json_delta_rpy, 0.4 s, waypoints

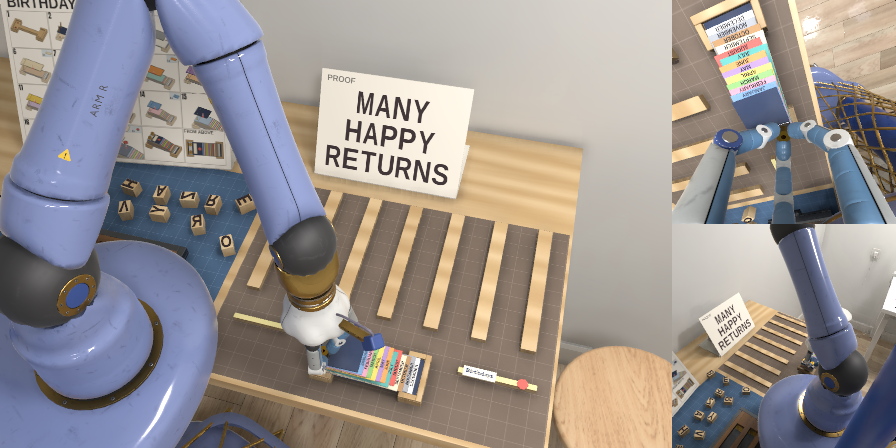R 257 -188 61, -1 0 -100, -87 48 1, 10, tips 0 -14 146, 12 6 145, -11 6 146. Base. Camera -47 -514 896, 46 42 -78, 60 -80 -7

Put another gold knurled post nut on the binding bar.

{"arm": {"position": {"x": -0.4, "y": -1.1, "z": -2.6}, "rotation": {"roll": -0.4, "pitch": -0.1, "yaw": -39.8}, "grip": 0.00, "thumb": {"thumb_x": 0.0, "thumb_y": 7.6, "thumb_z": -3.5}, "index": {"index_x": -8.5, "index_y": -4.6, "index_z": -3.9}, "middle": {"middle_x": 8.6, "middle_y": -7.5, "middle_z": -5.1}}}
